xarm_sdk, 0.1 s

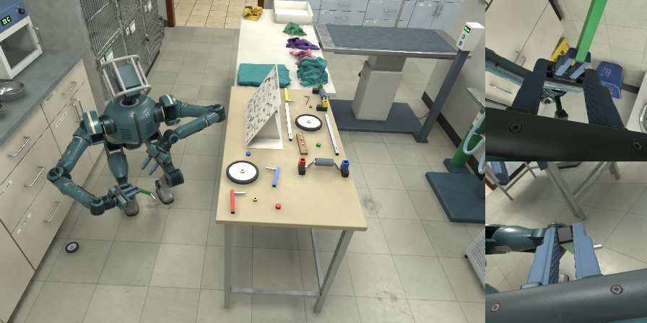R 464 -114 662, -38 90 -23, 91 32 -28, 15. L 413 -37 721, 20 -74 -64, 85 45 -26, 38. Base. Camera 1717 -229 1882, -66 37 -66, 47 88 4
right.set_servo_cartesian([464.5, -114.2, 661.7, -128.6, -68.7, 59.8])
right.set_gripper_position(117)
left.set_servo_cartesian([412.7, -36.6, 720.5, -158.0, 46.3, 134.3])
left.set_gripper_position(295)
base.move(0.0, 0.0, 0.0)

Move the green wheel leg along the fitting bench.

right.set_servo_cartesian([451.9, -105.5, 682.0, -119.7, -71.3, 55.0])
right.set_gripper_position(0)
left.set_servo_cartesian([412.7, -36.6, 720.6, -158.1, 46.3, 134.2])
base.move(0.1, 0.0, 0.0)
